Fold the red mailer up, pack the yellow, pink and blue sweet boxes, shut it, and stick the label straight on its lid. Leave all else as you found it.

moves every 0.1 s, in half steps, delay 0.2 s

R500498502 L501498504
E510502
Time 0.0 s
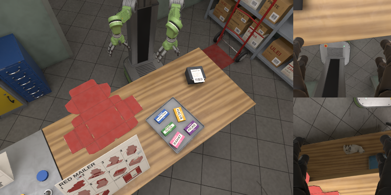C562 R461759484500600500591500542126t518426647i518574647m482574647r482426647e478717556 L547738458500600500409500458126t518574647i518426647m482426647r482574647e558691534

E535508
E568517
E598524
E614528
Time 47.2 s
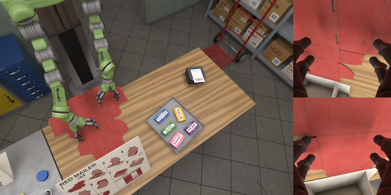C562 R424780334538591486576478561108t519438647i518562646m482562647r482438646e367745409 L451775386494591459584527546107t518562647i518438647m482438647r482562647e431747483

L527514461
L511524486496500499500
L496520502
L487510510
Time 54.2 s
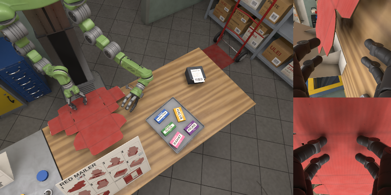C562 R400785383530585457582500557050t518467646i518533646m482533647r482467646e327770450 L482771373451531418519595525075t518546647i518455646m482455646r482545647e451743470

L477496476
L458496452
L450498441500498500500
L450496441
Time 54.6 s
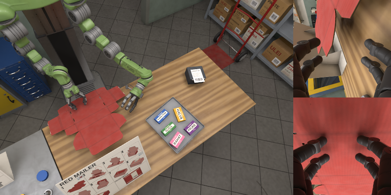C562 R399785383530585457582500557050t518467646i518533647m482533647r482467646e327770450 L481771371451531418519595525075t518546647i518455646m482455646r482545647e450743469

L452496445
R499500502i500499500 L456496447
L461498454
L468500462
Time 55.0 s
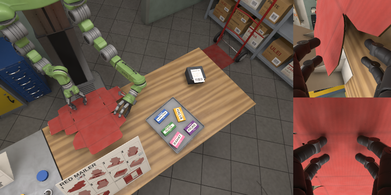C562 R399785383530585457582500557051t518467646i518534647m482533647r482467646e327770450 L470771358452531418518595525075t518546647i518455646m482455646r482545647e445744463

Ri500499500 L474498468
L476498473
R497496501 L485496485
R498490499 L493498496
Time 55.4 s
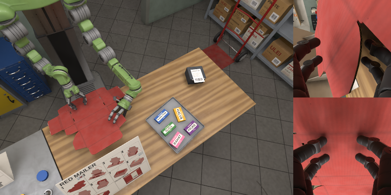C562 R399785383530585457582500557050t518467646i518533647m482533647r482467646e327770450 L464771349452531418518595525075t518546647i518455646m482455646r482545647e443743458

R499486497498500499500
R502482496496500498500
R508476486489500492500 L499498502
R516474475482500488500i500501500
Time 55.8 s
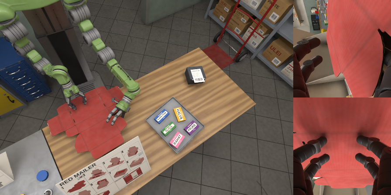C562 R399783382530585456582500557049t518467646i518533647m482533647r482467646e327769450 L462771347452531418518595525075t518546647i518455646m482455646r482545647e442742457

R523482465475500482500
R529490459472500480500
R521504466476500485500
R512518482483500489500
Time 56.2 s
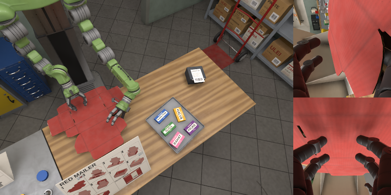C562 R403779377537576447582500557050t518467646i518533647m482533647r482467646e327771450 L462771347452531418518595525075t518546647i518455646m482455646r482545647e442742457

R504528493490500493500
R500532500494500494500 Lt500499499
R497532501
hold
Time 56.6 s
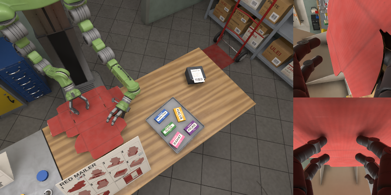C562 R407780372543565438582500557049t518467646i518532646m482533647r482467646e324774452 L462771347452531418518595525075t518546647i518455646m482455646r482545647e442742457

Lt500498500
hold
Rt501501501 L498494499499502497500t500499501i500503500m500503500r500497500
Ri500502502 L491486504493508487500t500495501i500506500m500506500r500494500
